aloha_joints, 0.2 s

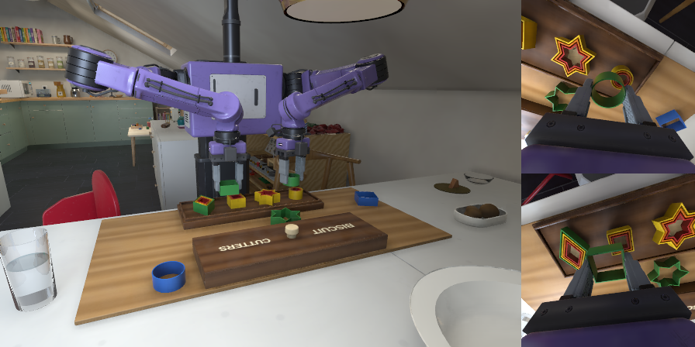R joints 102 43 67 129 62 88 -117, 361 -111 101, 0 -1 -100, 8 100 -1, 51. L joints 106 38 64 127 67 82 -104, 360 92 101, 0 -1 -100, -24 97 -1, 52. Torso joints 702. Base. Camera 1150 -332 366, -89 36 -27, 37 93 1
[1.859, 0.664, 1.116, 2.221, 1.174, 1.434, -1.807, 0.55, 1.788, 0.754, 1.174, 2.245, 1.086, 1.535, -2.044, 0.55, 0.702, 0.000, 0.000, 0.000]

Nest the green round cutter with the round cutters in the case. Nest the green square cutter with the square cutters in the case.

[1.850, 0.738, 1.070, 2.275, 1.120, 1.431, -1.686, 0.52, 1.743, 0.668, 1.180, 2.242, 1.066, 1.502, -1.999, 0.52, 0.702, 0.000, 0.000, 0.000]
